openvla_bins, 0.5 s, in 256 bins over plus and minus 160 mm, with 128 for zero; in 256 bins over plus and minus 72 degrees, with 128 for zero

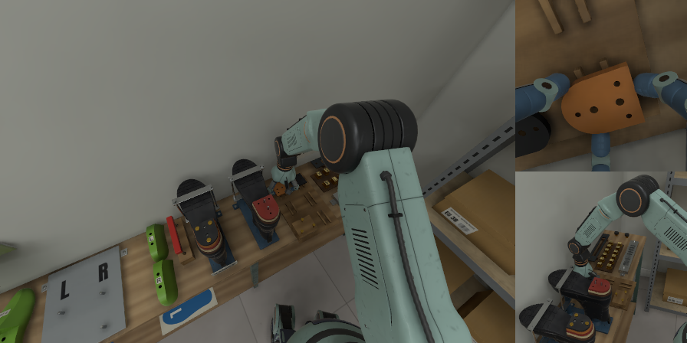R 98 69 837, 0 60 80, -91 -33 24, 60, tips 0 -38 147, 33 19 147, -33 19 147. Base. Camera 1519, 0 -60 -80

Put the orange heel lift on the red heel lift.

129 111 103 128 130 130 78 128 130 127 125 126 127 130 126 127 128 128 128
